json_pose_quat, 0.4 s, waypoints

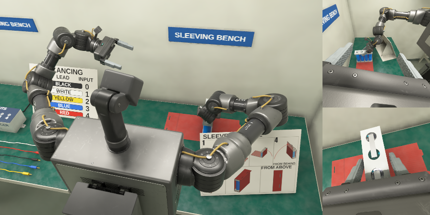R 618 -219 130, 72 2 -70, 3 -100 0, 62. L 534 159 486, -10 -97 -24, -98 14 -17, 110. Base. Camera -385 -274 1185, 67 21 -71, 24 -97 -6
{"right": {"position": [0.618, -0.219, 0.130], "rotation": [0.007, -0.921, -0.015, -0.389], "gripper": 0.062}, "left": {"position": [0.534, 0.159, 0.486], "rotation": [0.420, 0.476, -0.627, 0.451], "gripper": 0.110}, "base": [0.000, 0.000, 0.000]}

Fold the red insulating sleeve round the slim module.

{"right": {"position": [0.615, -0.219, 0.150], "gripper": 0.087}, "left": {"position": [0.540, 0.145, 0.474], "rotation": [0.422, 0.485, -0.627, 0.439]}}
